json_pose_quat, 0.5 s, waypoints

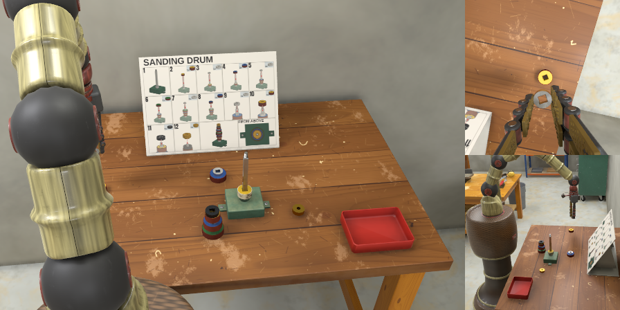R 607 245 947, -1 -1 -100, -49 87 0, 28. Camera -368 -258 1783, 76 10 -64, 13 -99 1
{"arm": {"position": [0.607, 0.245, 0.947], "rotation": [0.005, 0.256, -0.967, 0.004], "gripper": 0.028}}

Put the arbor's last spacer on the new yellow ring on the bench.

{"arm": {"position": [0.607, 0.254, 0.896], "rotation": [-0.001, 0.287, -0.958, 0.000], "gripper": 0.018}}
